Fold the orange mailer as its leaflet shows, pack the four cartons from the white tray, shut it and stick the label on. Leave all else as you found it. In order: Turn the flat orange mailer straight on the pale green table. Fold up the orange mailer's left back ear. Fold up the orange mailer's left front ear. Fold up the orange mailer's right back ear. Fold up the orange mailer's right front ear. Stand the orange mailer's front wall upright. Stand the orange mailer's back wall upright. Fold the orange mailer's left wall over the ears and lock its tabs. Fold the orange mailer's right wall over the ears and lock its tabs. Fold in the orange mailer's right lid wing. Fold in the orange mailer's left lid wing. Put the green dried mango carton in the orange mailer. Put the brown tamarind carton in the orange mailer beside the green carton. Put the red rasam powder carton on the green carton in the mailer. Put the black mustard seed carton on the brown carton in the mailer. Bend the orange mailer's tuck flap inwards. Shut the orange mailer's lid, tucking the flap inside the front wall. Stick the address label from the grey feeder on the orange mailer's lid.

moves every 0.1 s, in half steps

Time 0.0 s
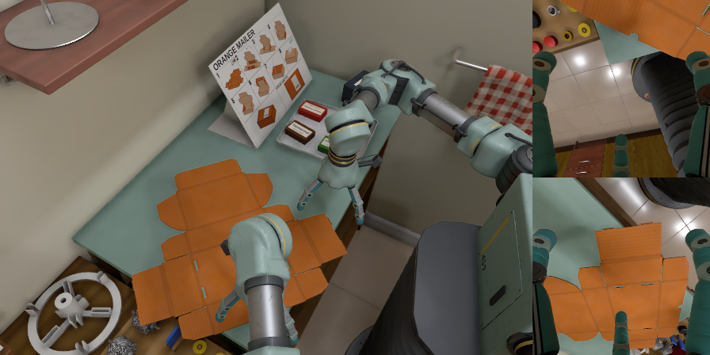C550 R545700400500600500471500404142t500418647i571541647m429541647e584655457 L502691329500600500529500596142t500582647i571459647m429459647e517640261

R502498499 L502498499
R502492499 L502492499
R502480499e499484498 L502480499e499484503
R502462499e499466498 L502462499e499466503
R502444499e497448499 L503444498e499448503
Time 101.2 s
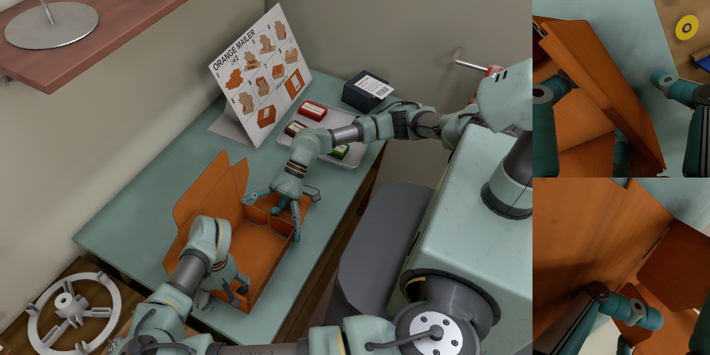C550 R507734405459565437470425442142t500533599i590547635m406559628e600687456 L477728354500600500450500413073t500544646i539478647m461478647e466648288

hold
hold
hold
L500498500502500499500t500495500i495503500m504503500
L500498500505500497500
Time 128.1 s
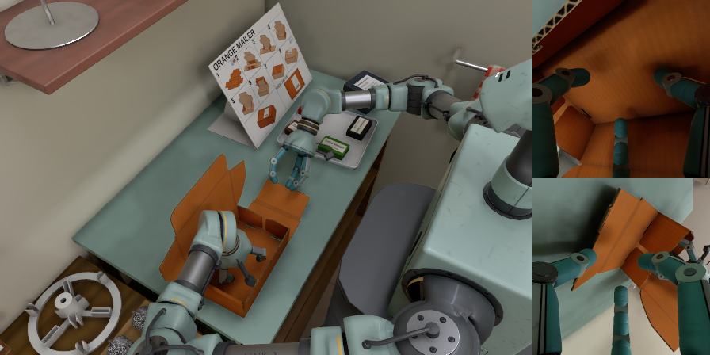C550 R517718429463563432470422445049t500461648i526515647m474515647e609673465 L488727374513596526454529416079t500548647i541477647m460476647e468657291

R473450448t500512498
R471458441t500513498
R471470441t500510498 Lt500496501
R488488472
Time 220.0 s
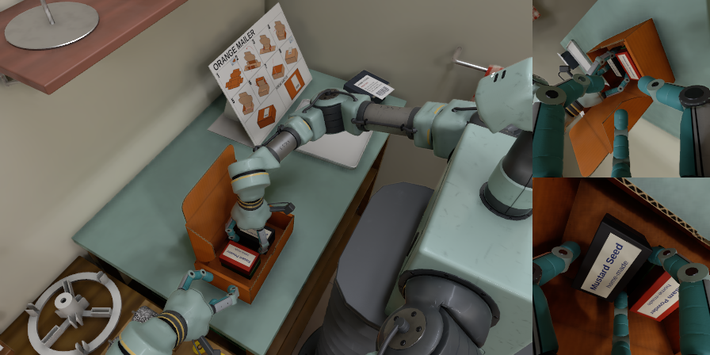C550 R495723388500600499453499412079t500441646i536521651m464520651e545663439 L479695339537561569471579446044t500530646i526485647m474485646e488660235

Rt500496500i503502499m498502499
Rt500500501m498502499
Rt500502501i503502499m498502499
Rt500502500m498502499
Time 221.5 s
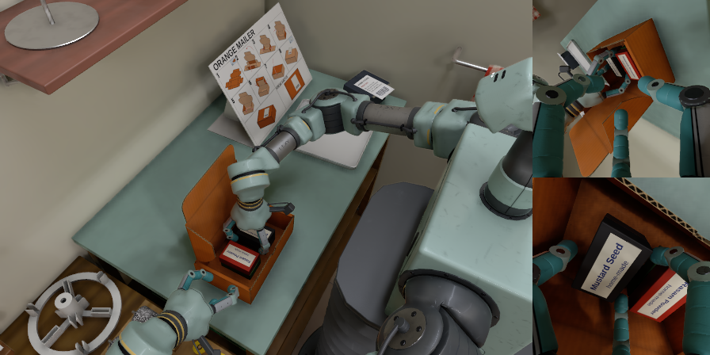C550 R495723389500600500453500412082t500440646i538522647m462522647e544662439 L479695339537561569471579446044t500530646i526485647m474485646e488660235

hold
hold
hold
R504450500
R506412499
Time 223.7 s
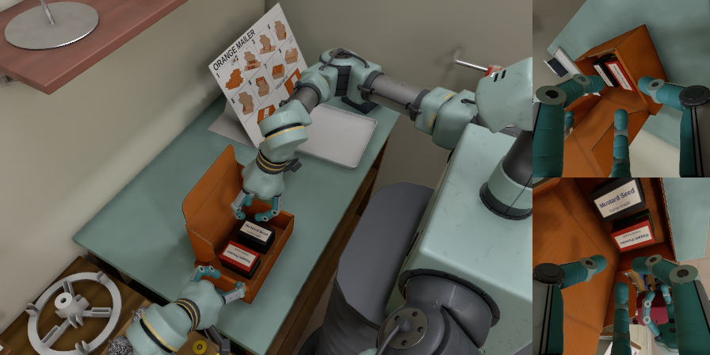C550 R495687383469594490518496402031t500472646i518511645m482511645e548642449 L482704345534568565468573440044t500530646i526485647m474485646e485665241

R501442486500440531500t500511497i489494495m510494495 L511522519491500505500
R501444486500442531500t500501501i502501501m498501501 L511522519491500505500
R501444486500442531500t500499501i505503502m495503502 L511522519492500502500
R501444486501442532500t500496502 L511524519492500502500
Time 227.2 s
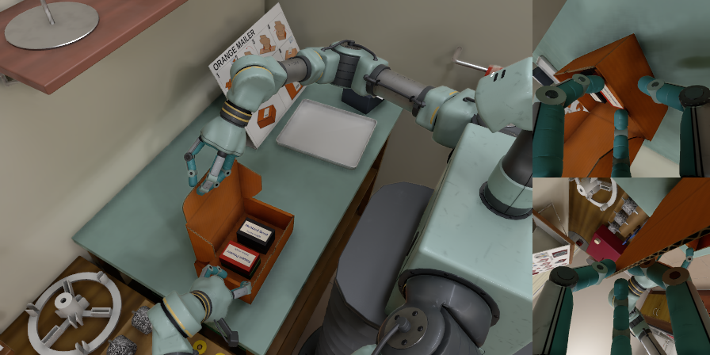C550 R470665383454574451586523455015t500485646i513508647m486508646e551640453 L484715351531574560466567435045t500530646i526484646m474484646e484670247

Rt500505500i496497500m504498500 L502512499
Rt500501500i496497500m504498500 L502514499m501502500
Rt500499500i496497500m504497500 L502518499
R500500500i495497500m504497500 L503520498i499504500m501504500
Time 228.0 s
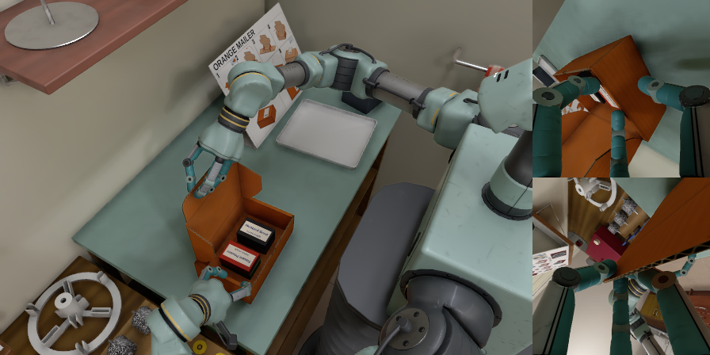C550 R469666381454574451586523454004t500486647i506504648m493503647e550641451 L483716350531573561466568436048t500530646i527480646m474480647e485671247

Rt500521488i476485480m523487481 Li497510500m501509500
Rt500522487i473484477m525486479 Li497511500m501510500
Rm525487479 Li497512499m501511499
Li496513499m501512499
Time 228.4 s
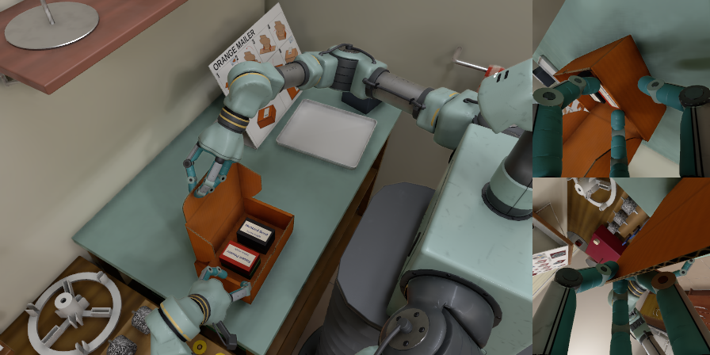C550 R469667381454574451586523455000t500489646i504504646m494502646e550641451 L483716350532573561466569436048t500530646i527480647m474481647e485671247

Li496514499m501512499
Li496515499m501513499
Li496515499m501514499
R500496504 Li497516498m501514498
Lm501515498
Li497516497
Li496517497
Lm501515497
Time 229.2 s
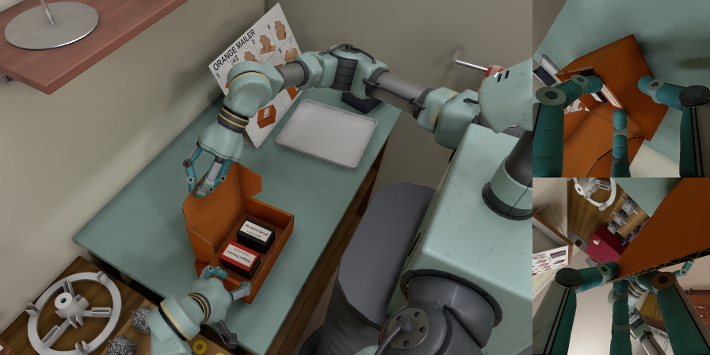C550 R469666381454574451586523455000t500489646i504504646m494502646e550641451 L484716350532573561466569436045t500530646i526483647m474483647e484671247

Li496517497m501515497
Lm501515497
Li496517497
R510498501504500510500 Lm502515497
R525502492507498524500 Li496517497
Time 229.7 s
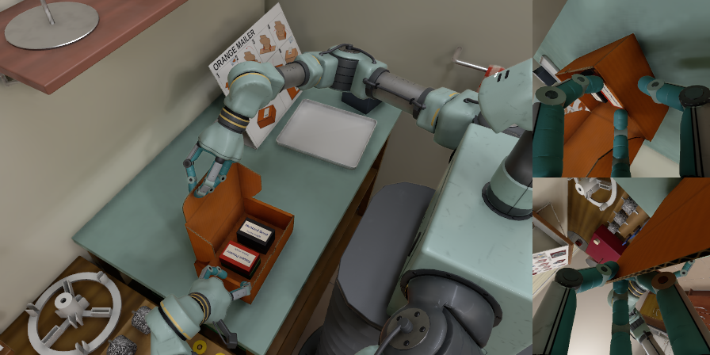C550 R470667381453574452586525455000t500489646i504504646m494502646e550641451 L484716351532572561466569436045t500530646i526484647m474484647e484671247

R540506485511496538500
R553508479514496546500 Lm502515498
R555512478514496550500 Li496518496
R552514478513494553500 Lm502516497
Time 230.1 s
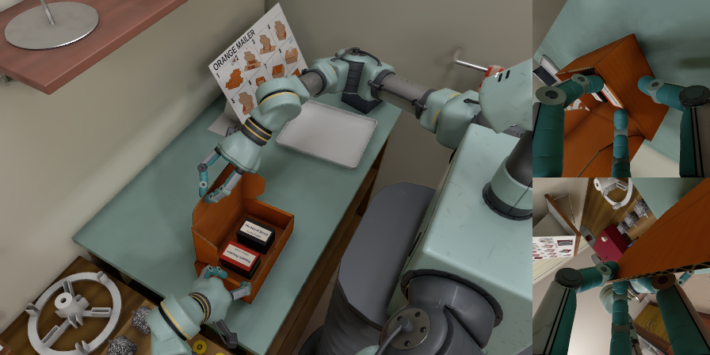C550 R476667378438565455579547460000t500489646i504504646m494502646e556646455 L484715351532572561466569436045t500530646i526484647m474485647e484671247

R545520482512492554500
R533528489509490553500
R522538494509488553500
R512548500510486550500 Li495517497
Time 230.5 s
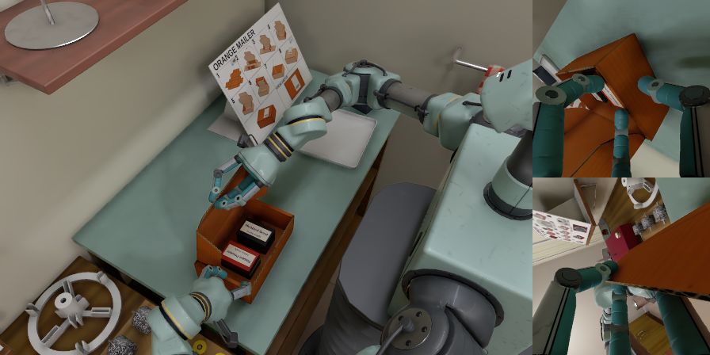C550 R480670376425547454564569467000t500487647i502503645m493500645e563656458 L484715351532573561465569436044t500530646i526485646m474486647e484671247

R504556502511486549500
R496564505513486548500t500523486i478486480
R490568506515488547500i480487482e564612478 Li496517497
R485570509518490545500i482489484e562614467 Lm503514497
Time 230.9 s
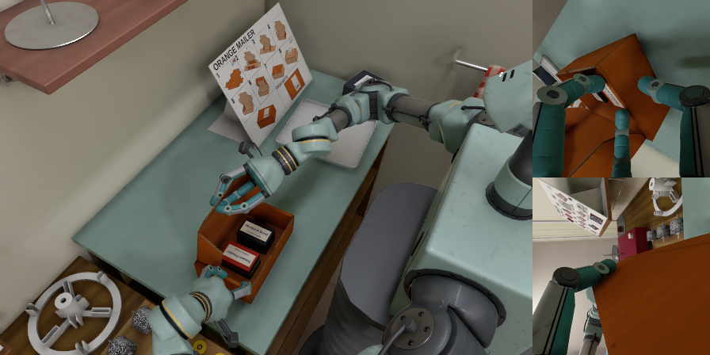C550 R480674376418529451544587478006t500485647i496498640m488495645e572670457 L484715351532573561465569436044t500530646i525486646m473486647e484671248

R483572510520492544500i484490486e558614457 Lm503513497
R478580511517490543500e562612453 Lm504513497
R475584513515488544500e560600452 Li497516497
R472578512518488545500t500530484e547580455
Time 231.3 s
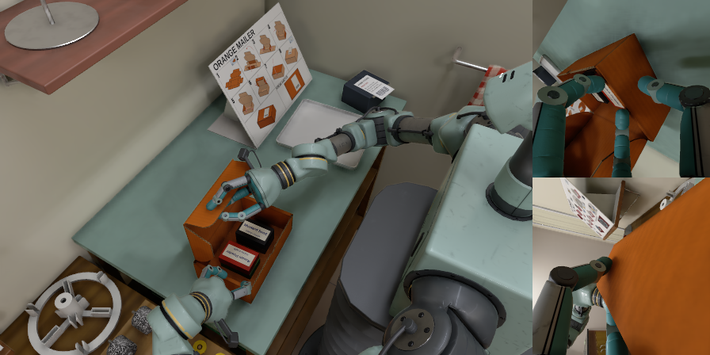C550 R477682378413514452522597489006t500481649i499497641m490495645e580687450 L484715351532573561466569436044t500530646i526485647m474486646e484671248

R469564514521490546500e531558462
R467558515521492546500e519544465 Lm504512498
R472552515518496538500
R480540510
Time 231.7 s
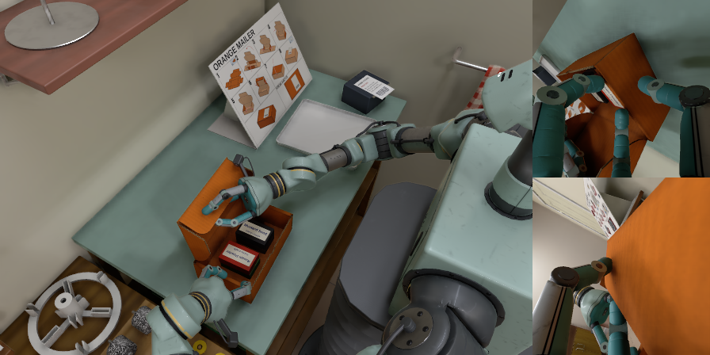C550 R472688380414498449497600501003t500482648i501498643m492499646e584694445 L484715351532573561466569436044t500530646i526485647m474486646e484671247

R493522504502502503500i480490483
R509506495494504483500 Li496517496
R523492488486504466500e513518487
R532484483481504458500e513522483
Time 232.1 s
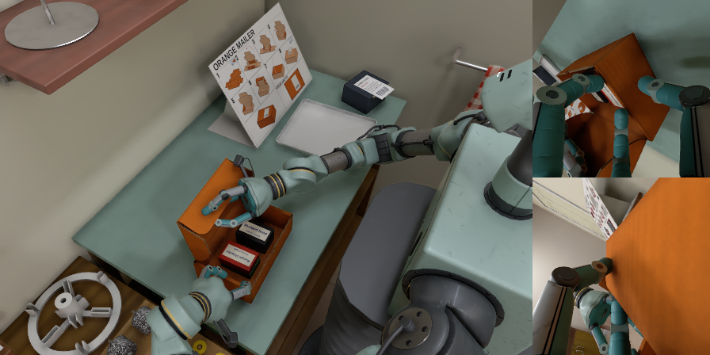C550 R473687380413501451502600498002t500483648i502497643m493501646e585696443 L484715351532573561466569436044t500530646i527485647m474486646e484671247

R535478481479504454500e506522480 Lm503512498
R535476481479504454500
R530474484479506454500 Li495517495
R527474486479506454500
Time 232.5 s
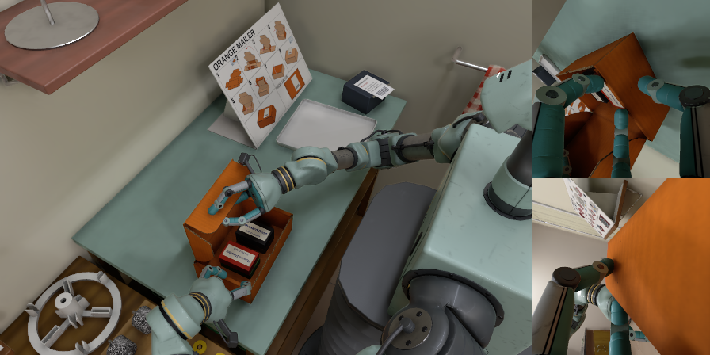C550 R478683377414515452524596487001t500484648i501498643m493501646e585699440 L484715351532573561466569436044t500530646i527485647m475485646e484671247

R520474488481508453500
R519472489481508453500 Lm503512498
R515476491485506460500t500526485
R510484494489504474500 Li494518495
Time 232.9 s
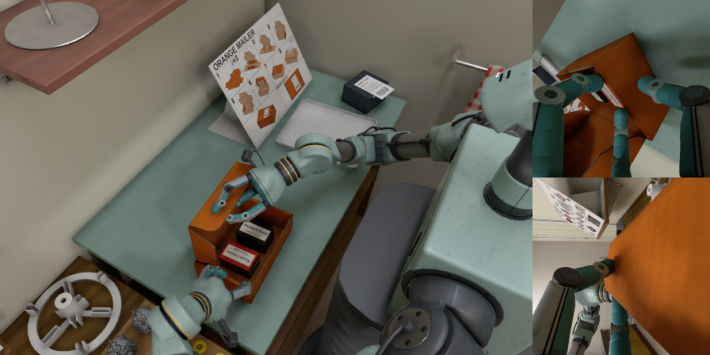C550 R481680376417529453543587477000t500485648i501499643m493501646e579697440 L484715351531573561466569436044t500530646i527484647m475485646e484671247

R505492497493502485500 Lm502511498
Li493518495
hold
hold
Lm502511499
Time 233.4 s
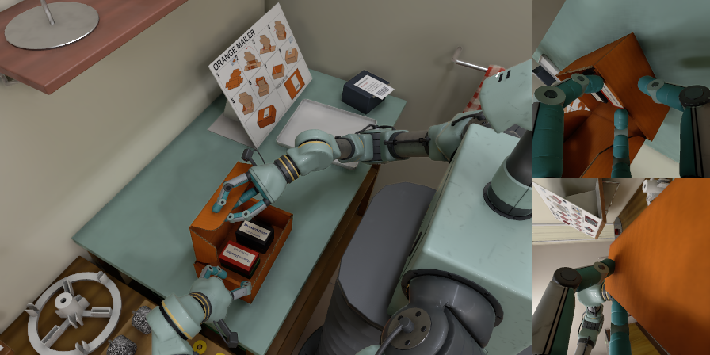C550 R481679376418531453546585475000t500485648i501499643m492501646e578695441 L484715351532573561466569436044t500530646i527484646m475485646e484671247

Rt500513493i489494492m515493490 Li493519495
Rt500499500i499500500m501500500
Rt500499500i501501500m499501500 Li492519495
Rt500498500i502501500m498501500
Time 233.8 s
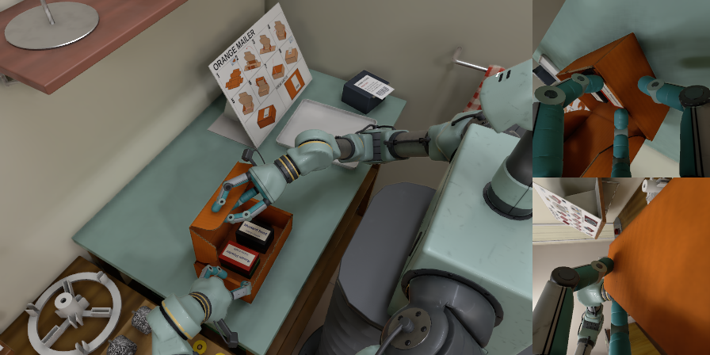C550 R481679376418531453547585475005t500482648i502499643m490502647e578695441 L484715351531573561466569436044t500530646i527484647m475485646e484671247

Rt500498499i503502500m498501499
Rt500494499i510506501m493505499
Rt500486498i519512503m487510500
Rt500479498i525516503m480514500 Li491519495m501511499
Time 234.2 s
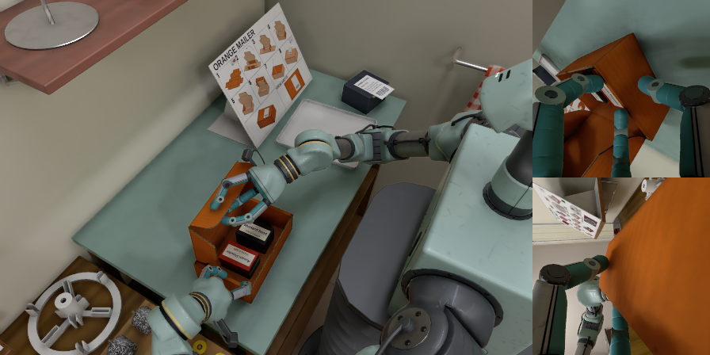C550 R481679376418532453547585475027t500472647i514507645m482508647e578695441 L484715351531573561466569436044t500530646i527484647m475485646e484671247

Rt500476499i527517502m477516500
Rt500476500i527517501m475516500 Li491520495
Rt500481500i523514500m479513500
Rt500490500 Li491520494
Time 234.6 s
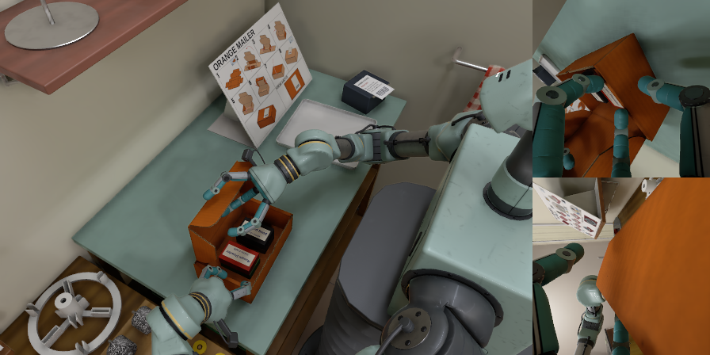C550 R481679376418532453547585475090t500444647i544526647m455526647e578695441 L484715351532573561466569436044t500530646i526485647m474485647e484671247

Rt500496500i508505500
hold
hold
hold
R518490506500500496500
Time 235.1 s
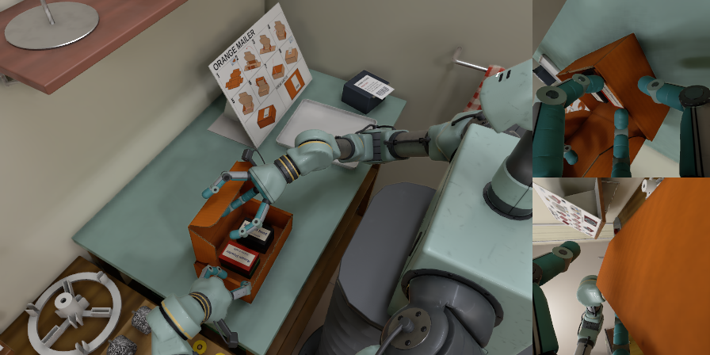C550 R481679376418532453547585475098t500442647i549529647m451528647e578695441 L484715351532572561466569436044t500530646i526485647m474485647e484671247

R548476517494502487500
R570464523489502474500 Li491520493
R574460514483504461500
R562460502481504450500 Lm501510499
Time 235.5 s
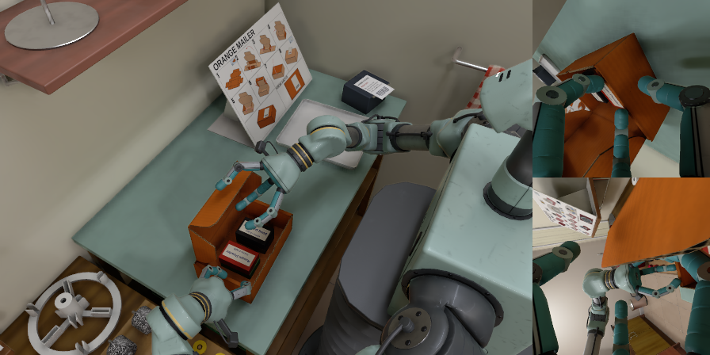C550 R491675378422539452557576470098t500442647i549529647m451528647e579691446 L484715351532573561466569436044t500530646i526485647m474486647e484671247

R548464494480504444500e450428533
R534466494484506439500 L501512495i491520493
R520466497493508439500 L503488498
R505468504502510438500 L501464495496500500500
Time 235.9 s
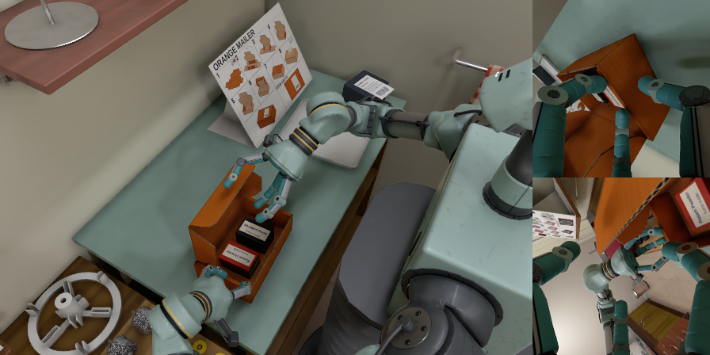C550 R496671378435558451576553462098t500442647i549529647m451528647e571680450 L484715351532573560466568435040t500530646i523492645m474488647e484671247

R491468512512510439500 L498442489502500499500
R484468517518510442500 L496426479510500496500i501496502
R479468520524510443500 L496420470516500492500i507487505m500494500
R476470522527510444500 L495422465520500490500i509485505m500491500
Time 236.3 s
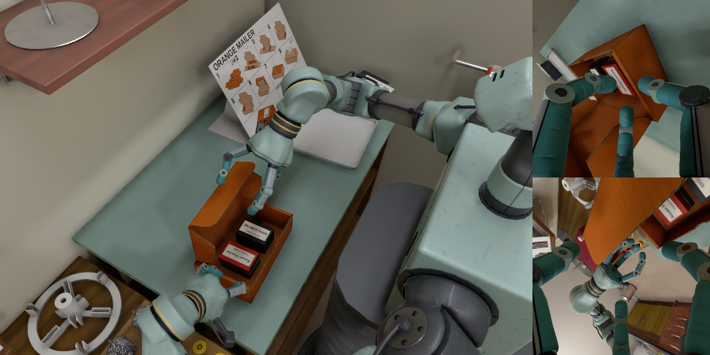C550 R493667381454579460587531462098t500442647i549529647m451528647e557661451 L483705348533570564468572438037t500530646i522494644m475492646e484666244

R470474523528510443500 L494424464522500489500i505488503m499491501
R463478525528510443500 L493436469518500491500
R459482525529510445500 L495458480512500493500
R457488526528510446500
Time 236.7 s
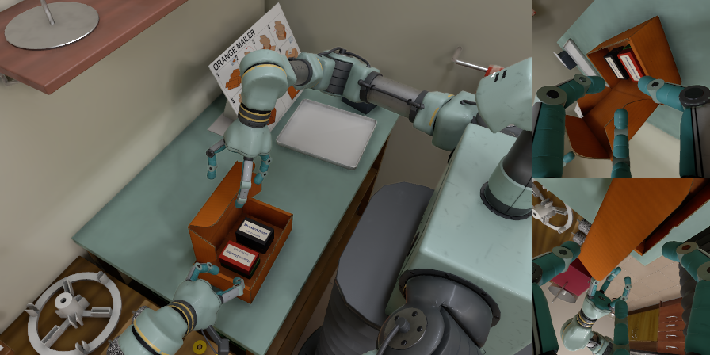C550 R488665385479594475591510460098t500442647i549529647m451528647e545641447 L482696343536562569471578445043t500530646i525485646m474485647e487662237

R455492525528508446500 L501490497
R448498527526510447500
R439504530525508449500
R442504528522508459500
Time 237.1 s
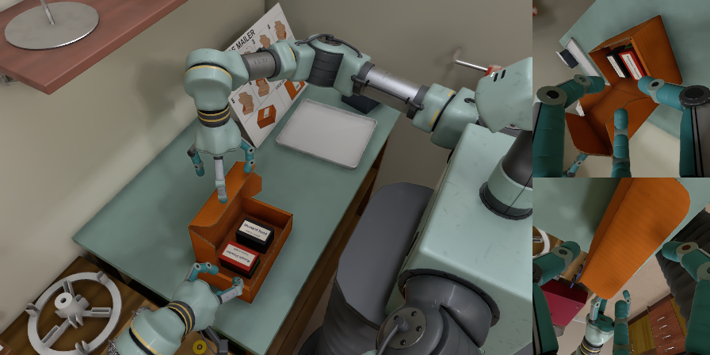C550 R480665389506599488589489456098t500442647i549529647m451528647e535625435 L482695343537562570472579445043t500530646i525485646m474485647e487662237

R460502522
hold
hold
hold
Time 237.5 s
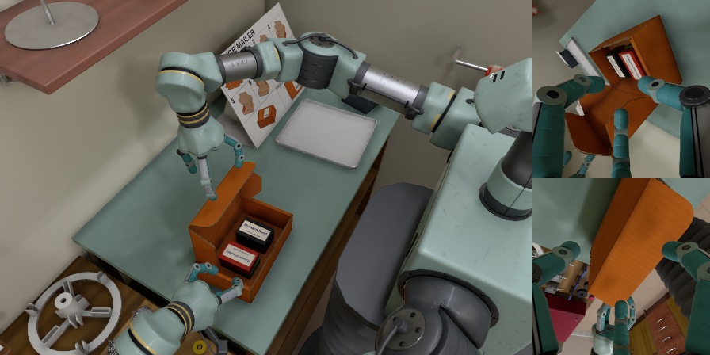C550 R477665391514599493587484454098t500442647i549529647m451528647e531619427 L481695343537562570472579445043t500530646i525485646m474485647e487662237

hold
hold
R507526496500498500500t500510500i493496500m507496500
R517550490500496500500t500513500i490494500m510494500
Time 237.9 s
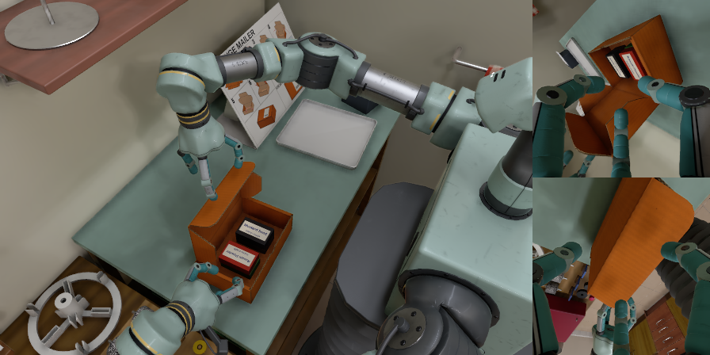C550 R477667391514599493588484455091t500447647i547527647m454527647e531619427 L481695343537562570472579445043t500530646i525485646m474485647e487662237

R546566476i490494500m510494500
R576562463501498502500t500510500i490494500m510494500e516574537
R599560451505498511500t500511500i490494500m511494500
R604562451508500516500t500512500i489494500m511494500
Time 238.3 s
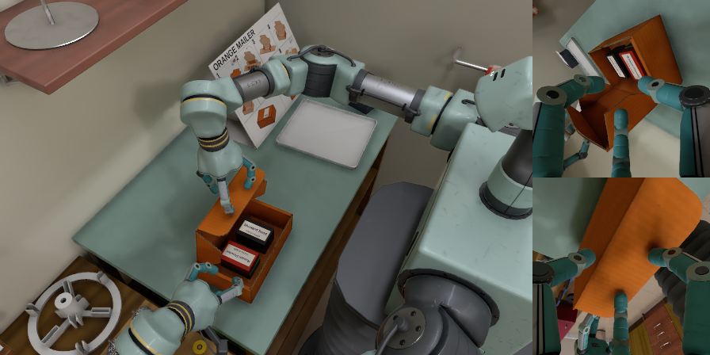C550 R487677385512599494589487456063t500461647i535520647m466519647e533629432 L481695343537562570472579445043t500530646i525485646m474485647e487662237

R575564466505500511500t500512500i489494500m511494500
R534560486500500500500t500502499i498499499m502499499
R480538512495500491500t500501499i499499499m501499499
R442516531494500487500t500499499
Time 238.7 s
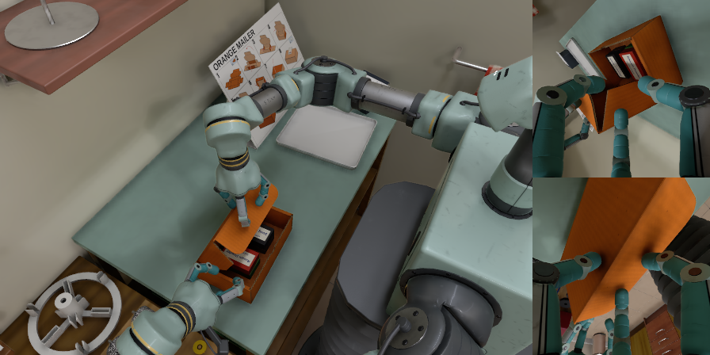C550 R491685383511599495589488456051t500466646i529518646m472517646e535638435 L482695343537562570472579445043t500530646i525485646m474485647e487662237

R430502535t500506499i495496499m505496499
R440498532497500495500
R466500521
R489504509
